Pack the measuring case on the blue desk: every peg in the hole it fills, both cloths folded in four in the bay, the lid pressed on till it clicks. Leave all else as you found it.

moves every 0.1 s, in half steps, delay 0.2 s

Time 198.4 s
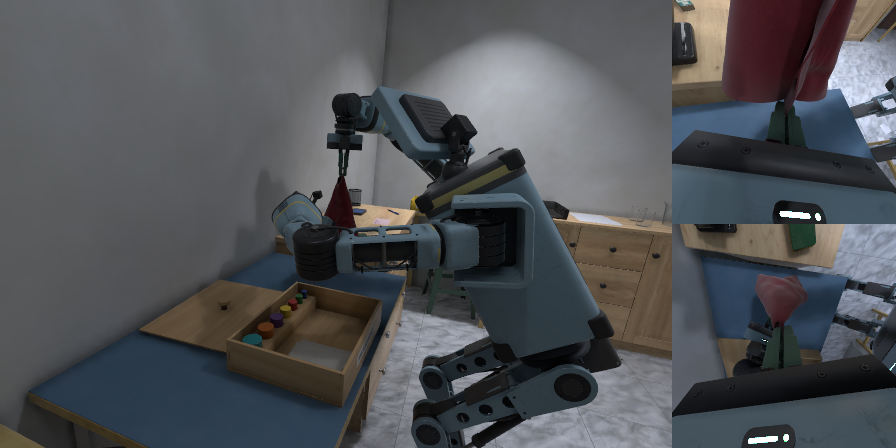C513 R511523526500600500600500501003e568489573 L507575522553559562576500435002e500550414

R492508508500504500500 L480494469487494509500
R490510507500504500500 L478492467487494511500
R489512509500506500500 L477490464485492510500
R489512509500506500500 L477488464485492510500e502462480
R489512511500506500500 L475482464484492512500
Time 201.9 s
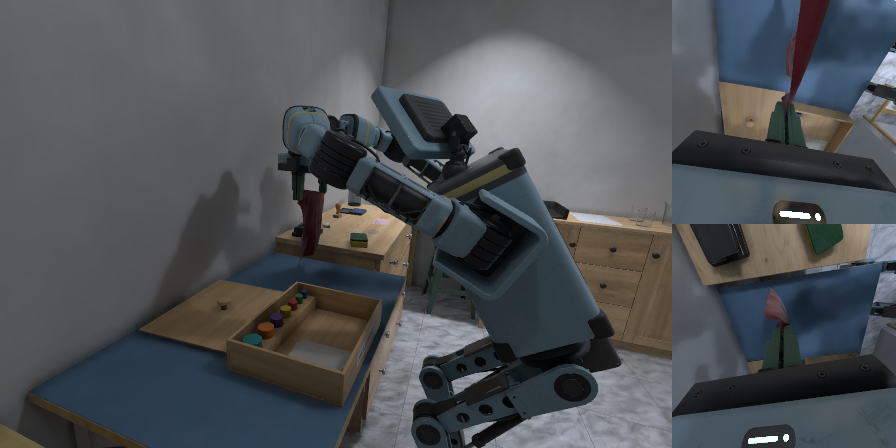C513 R495539540500600500597500476003e562497575 L480539494500600501594500467002e508504425

hold
hold
hold
hold
hold
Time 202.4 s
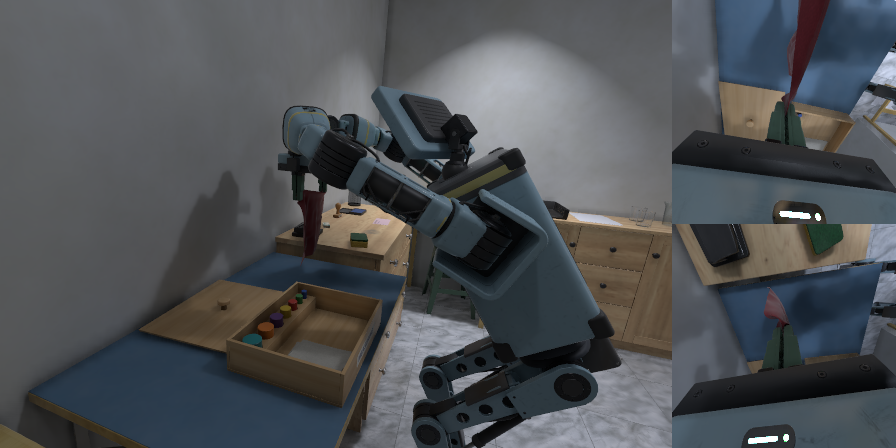C513 R495539540500600500597500476003e562497575 L480539494500600501594500467002e508504425

hold
hold
hold
hold
hold
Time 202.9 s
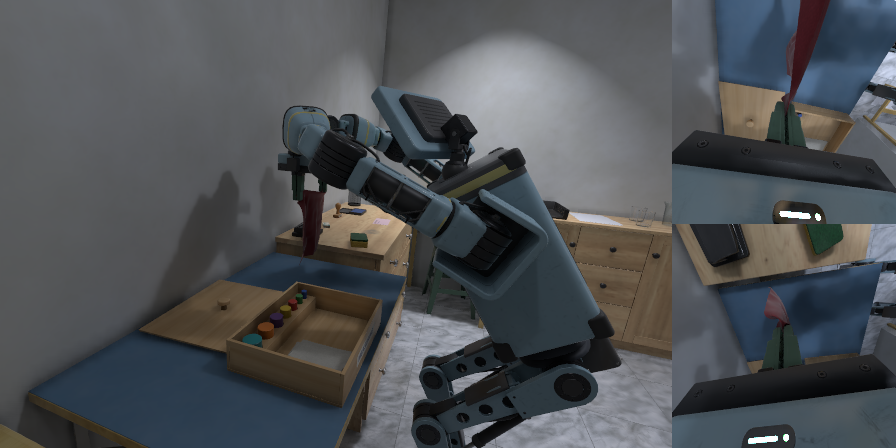C513 R495539540500600500597500476003e562497575 L480539494500600501594500467002e508504425

hold
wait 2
L501500498
R512502495 L510502494
R526502489 L526502489
R547502480 L547502480
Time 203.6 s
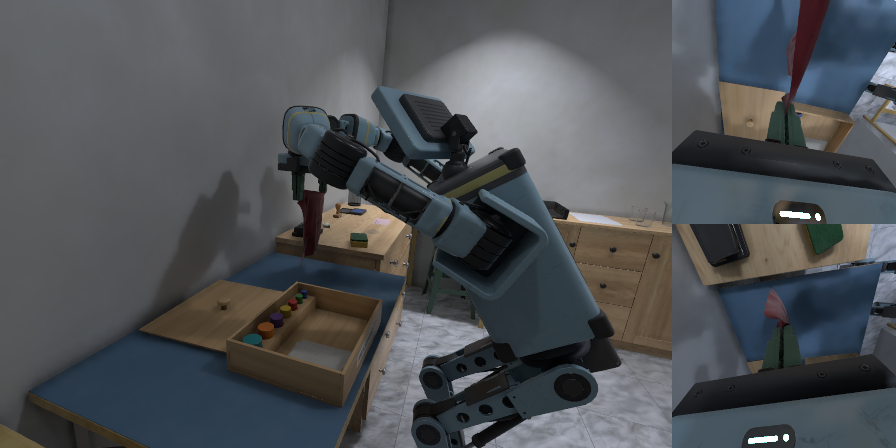C513 R495539540500600500597500476003e563497575 L480539494500600501594500467002e508504424

R563504474 L566502473e505488454
R573506469 L575504471
R576504467 L577506470
R575506469 L575506469499500498500
R573506469e519500522 L573506469e511492461
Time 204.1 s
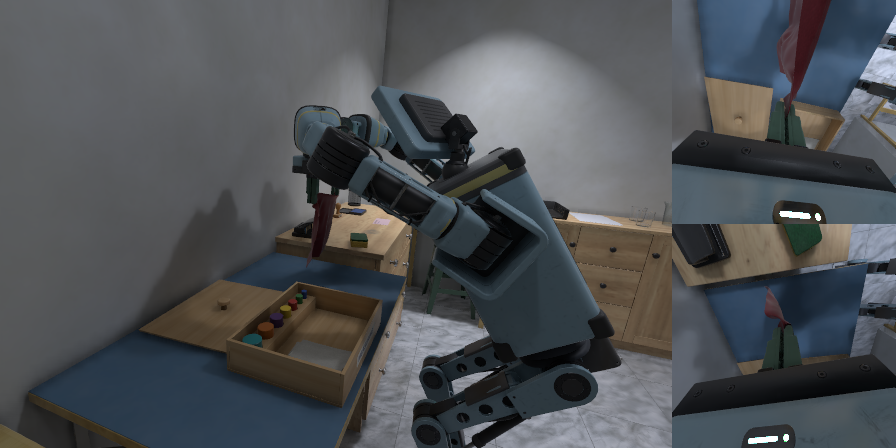C513 R510540533499600500597501476003e570494582 L495540487499600501594501467002e508502412

R566508471e512504518 L568508473e512490466
R555514476 L558514477
R529530485 L530528488
R503546497 L503546497
R479554507 L480556505
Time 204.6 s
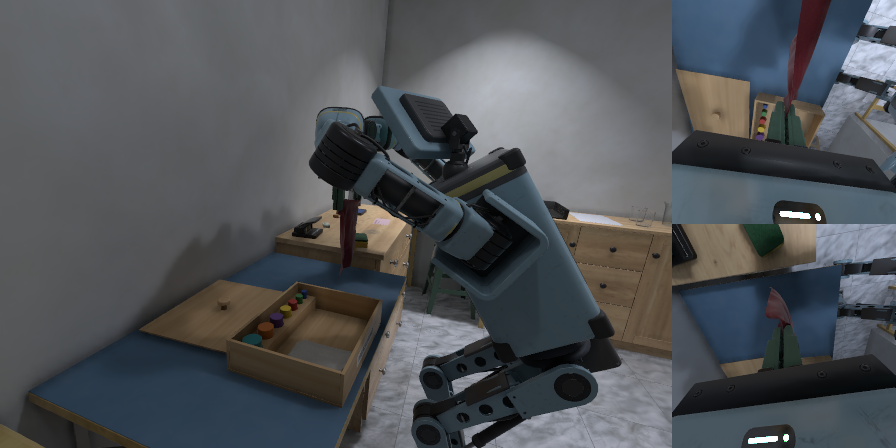C513 R527543525500600501597501476003e573495586 L512543480499600500594501467002e510502403

R466556511 L466558511
R454556514 L454556514e486526513
R448556516 L446556516e487524517
R445556518 L441554517
R443556519 L441554519
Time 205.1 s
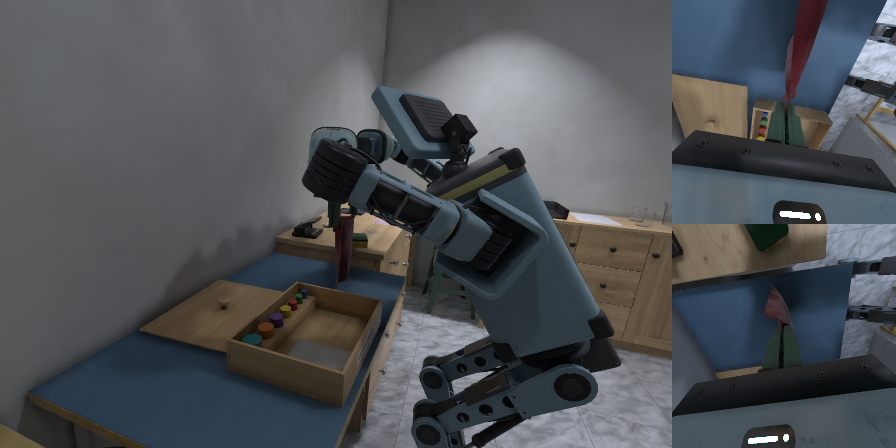C513 R520557527500600500597500475003e567503586 L504558482500600500594500467002e506509406

R443556519e477530492 L443556519
R443556517e477528487 L443556517
R443554517 L444556515
R445556518 L443556517
R445556518 L443556517
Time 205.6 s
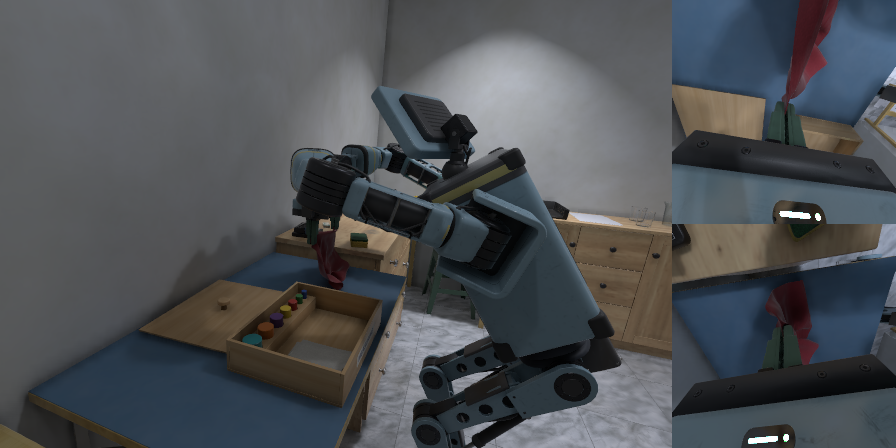C513 R506571532500600500597500475003e562510584 L490571487501600500594499467002e503517411

R445556518 L443554517
R448552516 L445552518e495524534
R448550516 L448548515
R452544516 L453544514
R454542514 L453542514499500502500
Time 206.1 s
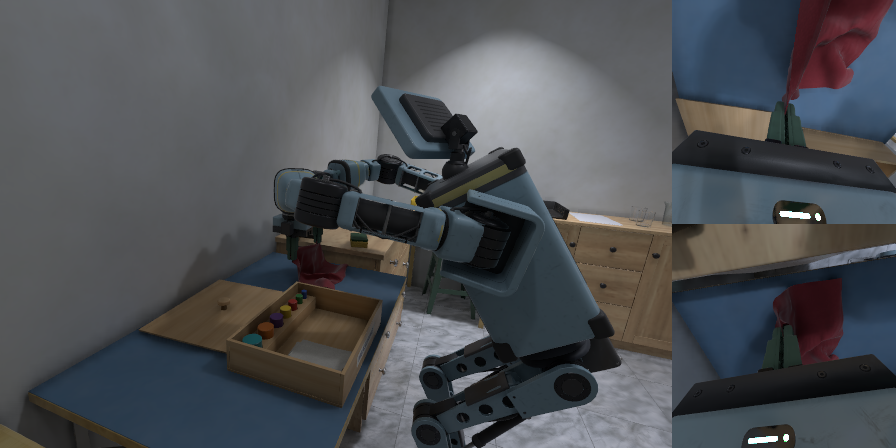C513 R491586537500600500597500475003e554521579 L475586492501600500594499467002e500526419

R454540514e478528467 L453542514
R454542514 L454540514
R454540514 L454540514
R456540515 L456540515
R463532513 L464532511
